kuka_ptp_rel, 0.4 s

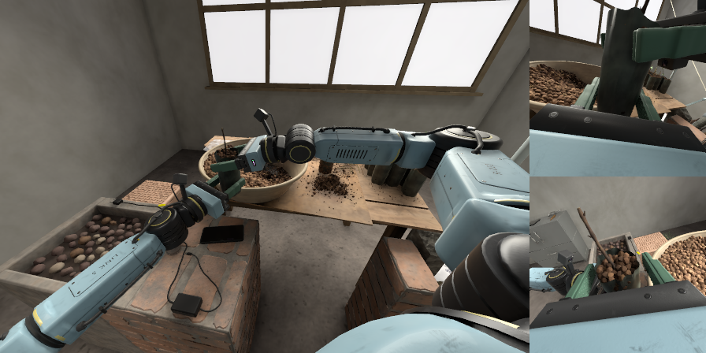R joints 88 73 -90 120 74 -17 16, 513 -209 273, 71 64 -30, 67 -74 1, 82. L joints 57 4 -72 76 -27 5 81, 508 -226 205, 33 -94 10, -94 -33 0, 59. Torso joints 146. Camera 94 -51 498, 69 -48 -54, -57 -82 0

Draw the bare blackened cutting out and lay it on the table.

R: PTP_REL {A1 -0.34, A2 3.48, A3 4.20, A4 2.12, A5 -1.09, A6 6.63, A7 2.50}
R: GRIP(76.0)
L: GRIP(52.8)
